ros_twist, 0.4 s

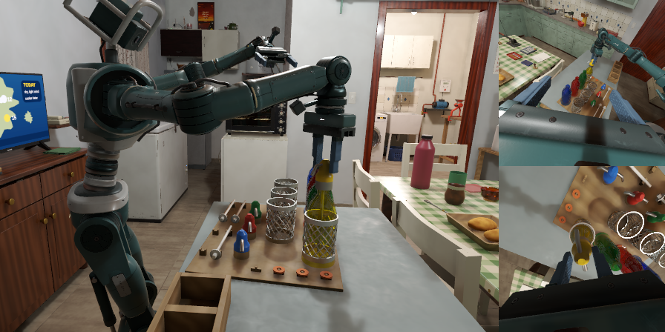R 472 -527 245, 0 0 -100, -28 96 0, 38. L 596 -9 500, -4 -93 -37, -100 4 0, 110. Base. Camera 37 -1167 421, 35 91 -23, 93 -36 2

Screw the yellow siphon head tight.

right_twist: {linear: {x: 0.000, y: -0.003, z: 0.057}, angular: {x: 0.00, y: 0.00, z: 0.41}}
right_gripper: {position: 0.038}
left_twist: {linear: {x: 0.000, y: 0.000, z: 0.000}, angular: {x: 0.00, y: 0.00, z: 0.00}}
left_gripper: {position: 0.110}
cmd_vel: {linear: {x: 0.000, y: 0.000}, angular: {z: 0.000}}
